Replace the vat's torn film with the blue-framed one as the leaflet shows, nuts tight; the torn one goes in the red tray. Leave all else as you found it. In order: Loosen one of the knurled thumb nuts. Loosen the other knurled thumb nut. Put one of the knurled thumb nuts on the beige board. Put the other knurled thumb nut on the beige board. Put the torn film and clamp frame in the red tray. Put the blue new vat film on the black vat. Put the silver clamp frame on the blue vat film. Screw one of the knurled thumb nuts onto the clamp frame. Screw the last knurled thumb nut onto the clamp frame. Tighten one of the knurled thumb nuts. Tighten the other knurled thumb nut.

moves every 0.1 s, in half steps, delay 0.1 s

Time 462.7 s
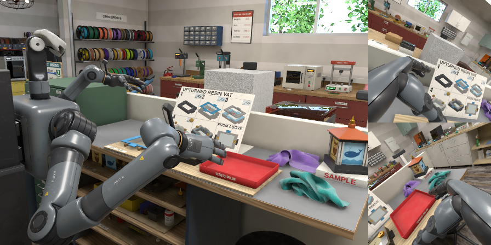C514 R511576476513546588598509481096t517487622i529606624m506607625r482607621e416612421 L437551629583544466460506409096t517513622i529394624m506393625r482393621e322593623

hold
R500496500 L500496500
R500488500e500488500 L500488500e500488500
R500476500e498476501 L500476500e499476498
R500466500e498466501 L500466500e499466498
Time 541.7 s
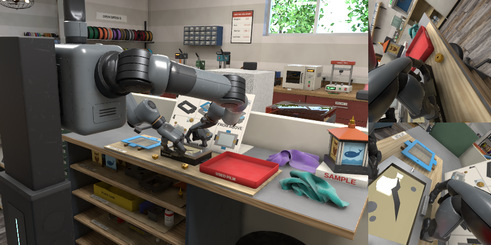C514 R512609581500600500432500574020t517521608i526570609m506545564r486542557e530534483 L489609552521594528413505549020t517479608i526429609m506455564r486458557e400516598

Le456570504
R500500500 L499502498e458572499
R500490500 L500494500e469544499
R500478500 L500482500
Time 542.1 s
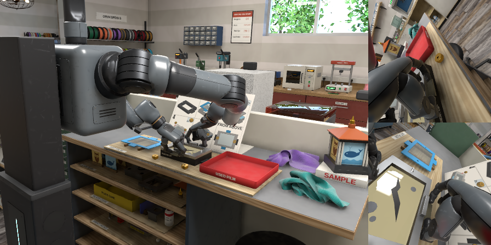C514 R512609581500600500432500574020t517521608i526570609m506545564r486542557e530534483 L489609552521594528413505549020t517479608i526429609m506455564r486458557e391530599

R500468500 L500470500500500500500t502488496i499511495m500500499
R502464499 L501464497
R511464491 L511464491t502487496i499512495
R527466482 L528466480t502490497i499509496
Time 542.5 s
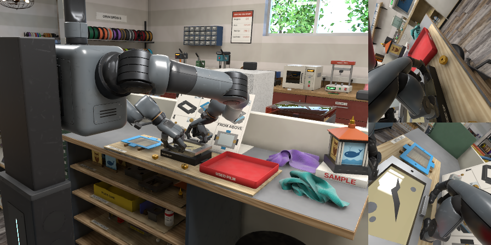C514 R513603580500600500432500574020t517521608i526570609m506545564r486542557e532529481 L490603552521594527413505549020t517478608i526429609m506455563r486458557e391527600

R549478465 L550478462t502494498i500506498r500499499
R568494450 L567492448t501493498e579508478
R578502442 L577500440t501492497i499508497e588514469
R579504441 L579502441t501490497i499509496e587514462
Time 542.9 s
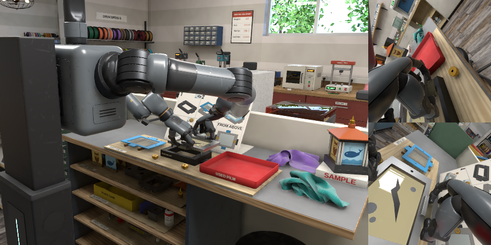C514 R524599572500600500432500574020t517521608i526570609m506545564r486542557e534528472 L501599543521594527413505549020t517478608i526429609m506455563r486457556e406528595

R578504442 L578502442t502489497i499510496e584516454
R574504444 L573502442t502488496i499511495e578512451
R576502443 L576502443t502487496i499512495e575510446
R576504443 L578504442e573514438
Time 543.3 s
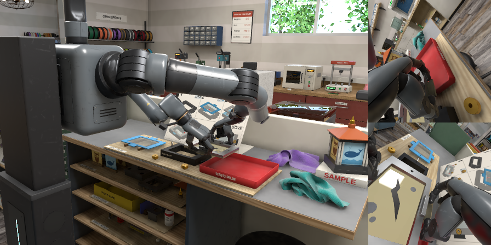C514 R539600561500600500432500574020t517521608i526570609m506545564r486542557e535528466 L516600532520594527413505549020t517478608i526429609m506455563r486457556e420530587

R575504446 L576502443e568512434
R572502448 L572500445501498497500e558506435
R559506455 L558504453
R543510466 L545508465
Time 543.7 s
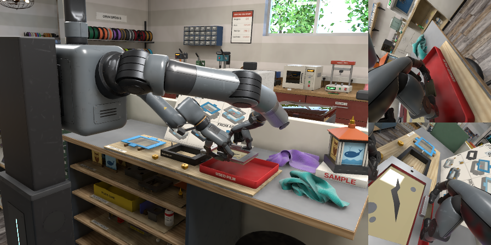C514 R556601548500600500432500574020t517521608i526570609m506545564r486542557e535529461 L533601520520594528413505549020t517478608i526429609m506455563r486457556e435532573

R524518482 L526516481
R509524492 L511524491
R502518499 L502518499
L498506501
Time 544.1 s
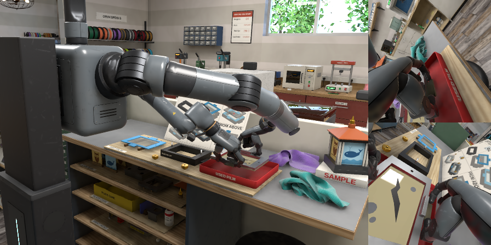C514 R562605543499600500432500574020t517521608i526570609m506545564r486542557e535531460 L540605515521594528413505548020t517478608i526429609m506455563r486457556e440535565

hold
hold
hold
hold
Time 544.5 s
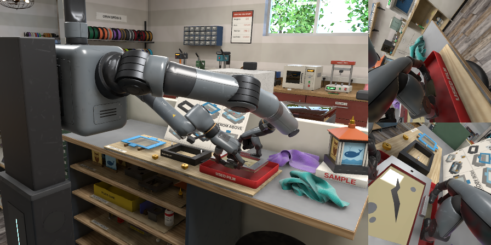C514 R562606543500600499432500574020t517521608i526570609m506545564r486542557e535532461 L540606515521594528413505548020t517478608i526429609m506455563r486457556e439536565

R498500501500498500500 L500500500
R498504501 L500504500
R500510500 L499508498
R500516500 L497512499498500501500
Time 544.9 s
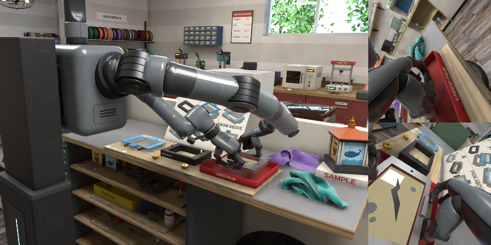C514 R562607543500600499432500573020t517521608i526570609m506545564r486542557e535532461 L540607515521594528413505548020t517478608i526429609m506455563r486457556e439536565

R498520501498500501500 L497516499
R498520501 L499518498498500501500
R500516500 L499516498
R500512500 L499512498
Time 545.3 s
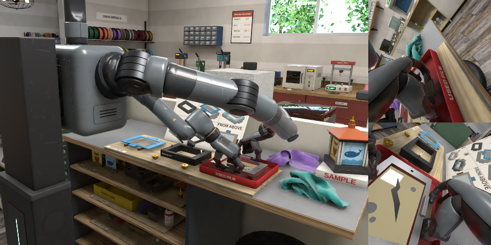C514 R562611543499600498432501573020t517521608i526570609m506545564r486542557e534535463 L540611515520594526413505548020t517478608i526429609m506455563r486457556e439538564

R498506501500500500500 L499506498
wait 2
R500498500
hold
R500502500 L497502499
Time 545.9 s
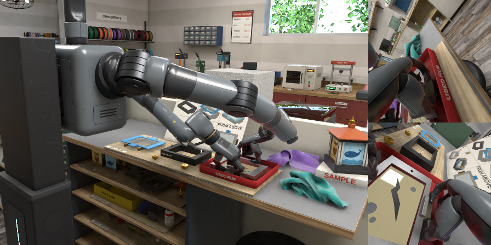C514 R562613543499600498432501573020t517521608i526570609m506545564r486542557e534536464 L540612515520594526412505548020t517478608i526429609m506455563r486457556e439540563

R500506500 L497506499
R500508500 L500508500
R500508500 L500508500
R498508501 L499508498
